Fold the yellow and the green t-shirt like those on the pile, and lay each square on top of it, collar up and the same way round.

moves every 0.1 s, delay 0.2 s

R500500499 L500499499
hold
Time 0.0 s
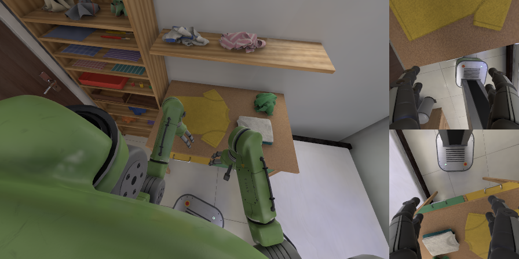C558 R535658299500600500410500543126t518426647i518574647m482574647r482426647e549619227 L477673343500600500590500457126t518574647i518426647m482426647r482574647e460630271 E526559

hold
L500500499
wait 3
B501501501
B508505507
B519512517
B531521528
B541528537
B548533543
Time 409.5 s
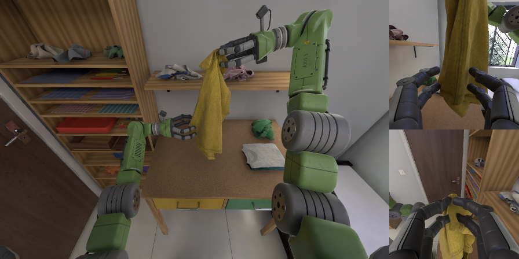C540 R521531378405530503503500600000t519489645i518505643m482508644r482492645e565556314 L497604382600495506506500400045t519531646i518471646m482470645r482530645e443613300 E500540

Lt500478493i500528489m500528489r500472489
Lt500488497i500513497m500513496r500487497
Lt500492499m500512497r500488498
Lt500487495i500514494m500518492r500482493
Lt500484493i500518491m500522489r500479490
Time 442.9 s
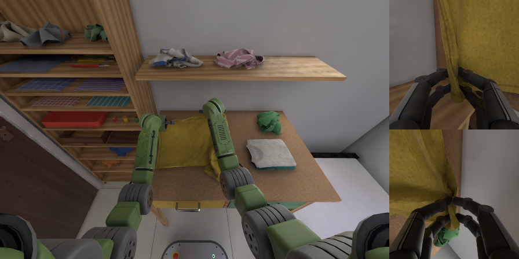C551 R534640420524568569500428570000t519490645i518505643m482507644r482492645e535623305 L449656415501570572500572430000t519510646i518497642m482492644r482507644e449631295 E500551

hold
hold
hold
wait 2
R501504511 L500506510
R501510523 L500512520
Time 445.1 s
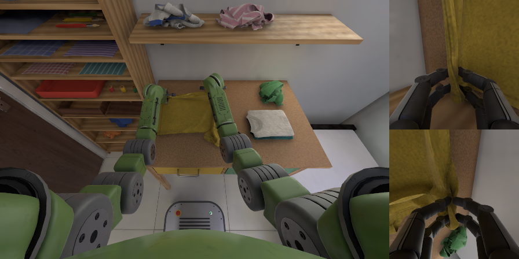C557 R536657422525573564500434576000t519490645i518505643m482507644r482492645e536623306 L449671424501576565500565424000t519510646i518497642m482492644r482507644e449624305 E500557

R500508480496501500500 L500500490496500500500
R500510481495500500500 L500501489496500500500
R500510482495500500500 L500502489495500501500
R500511482496500500500 L500502491495500501500
R501511482496500500500 L501501491496500500500
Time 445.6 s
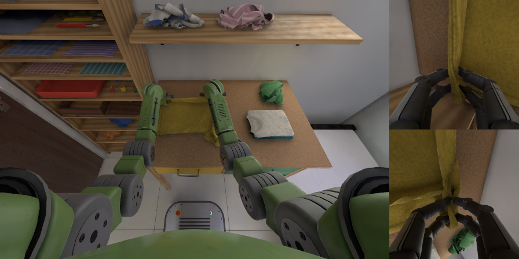C557 R535662412525578558500440580000t519490645i518505643m482507644r482492645e537627301 L449672419501580560500560420000t519510646i518497642m482492644r482507644e449624304 E500557

R501511482496500500500 L501502490496500500500
R500511483496500500500 L500503490496500500500
R500513483495500500500 L500503490496500500500
R500513484495500500500 L500503490496500500500
R500513484496501500500 L500503491496500500500
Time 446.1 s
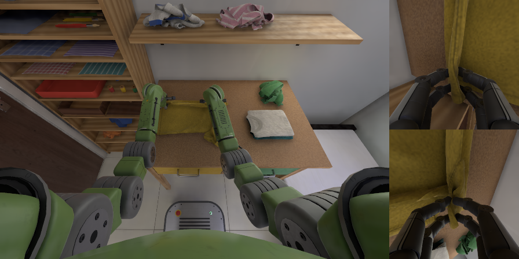C557 R535669403525582552500446584000t519489645i518505643m482507644r482492645e537631296 L449674414500585553499553415000t519510646i518497642m482492644r482507644e449625303 E500557

R501513485496501500500 L500503491496500500500
R501508490 L500502494497500500500
hold
hold
hold
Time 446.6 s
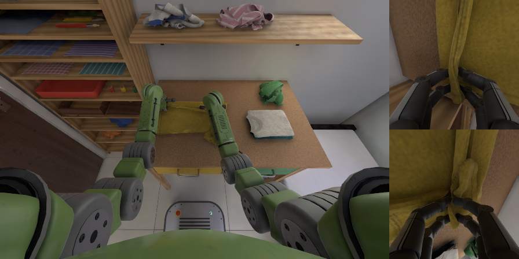C557 R535675397525585547501452588000t519489645i518505643m482507644r482492645e538633293 L449676411500588548499548412000t519510646i518497642m482492644r482507644e449625303 E500557

hold
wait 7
R500491506501500500500 L500495503501500500500
R501483514502500500500 L500492507502500500500
R501480519503500500500 L500490510503500500500
R501482519504500500500 L501492510503500500500
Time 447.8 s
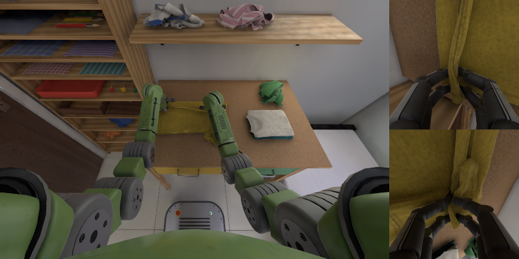C557 R535673399525584547501451587000t519489645i518505643m482507644r482492645e537631295 L449675412500587549499549413000t519510646i518497642m482492644r482507644e449624304 E500557

R501482518504500500500 L501492511503500500500
R501483518504499500500 L500492511503500500500
R501486519503499500500 L500493511503500500500
R501488519503500500500 L500495511503500500500
R500490520504500500500 L500496511503500500500
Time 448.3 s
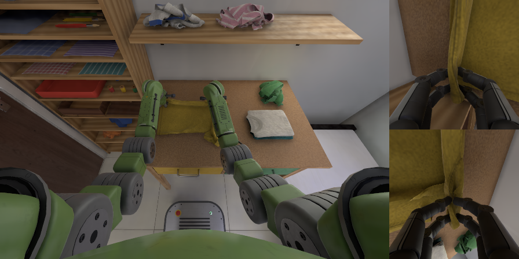C557 R536664409525581553500446584000t519489645i518505643m482507644r482492645e537626302 L449671418500585553500553415000t519510646i518497642m482492644r482507644e449621308 E500557

R501493521504500500500 L500497511503500500500
R501495523505500500500 L500499513504500500500
R501496525506500500500 L501500514504500500500
R501497527506500500500 L501501516504500500500
R502497529506500500500 L501501516504500500500
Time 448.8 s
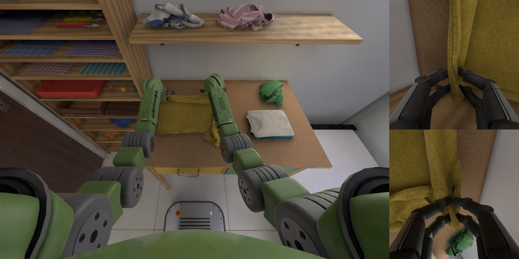C557 R536660421525578558500440580000t519489645i518505643m482507644r482492645e536619310 L449670425500582558500558418000t519510646i518497642m482492644r482507644e449617312 E500557

R502497527506500500500 L500502515504500500500
R501498523506499500500 L500502513504500500500
R500498515506499500500 L500500508
R500499506 L500499502502500500500
R500502492500500500500 L500499494499500500500
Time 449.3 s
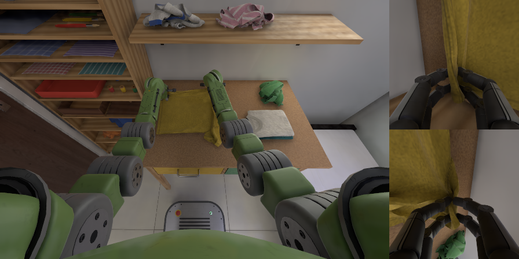C557 R537659436525571566500432573000t519490645i518505643m482507644r482492645e535609319 L449672434500578563500563422000t519510646i518497642m482492644r482507644e449611317 E500557

R501503480496500500500 L500499487497500500500
R501507473494500500500 L500498483495500500500
R500508473493500500500 L500499482495500500500
R500510474493500500500 L500499484496500500500
R500510477494500500500 L500501485496500500500
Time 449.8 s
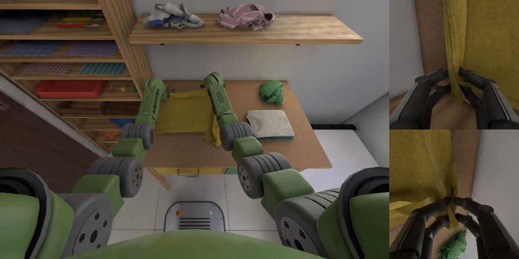C557 R536662428525575561500437578000t519489645i518505643m482507644r482492645e536616313 L449672429501581559500559419000t519510646i518497642m482492644r482507644e449614315 E500557

R501511478494500500500 L500501487496500501500
R501511478494501500500 L500503487495500500500
R501512479494501500500 L501504487496500500500
R500514479494500500500 L500505487496500500500
R500515480494500500500 L500505487496500500500
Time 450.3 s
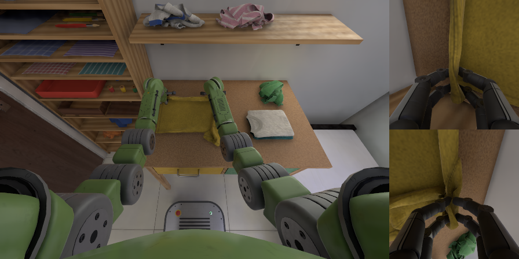C557 R536668417525581554500445583000t519489645i518505643m482507644r482492645e536622307 L449673423501585553500553415000t519510646i518497642m482492644r482507644e449617311 E500557

R500514482494500500500 L500505488496500500500
R501509488 L500504492
hold
hold
hold
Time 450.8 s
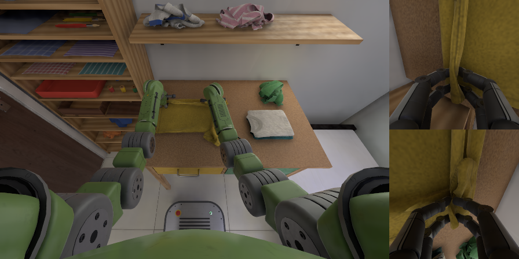C557 R537675409525585547500452588000t519489645i518504643m482507644r482492645e537625304 L449676418501588548500548412000t519510646i518497642m482492644r482507644e449619310 E500557

R500499499
hold
hold
hold
hold
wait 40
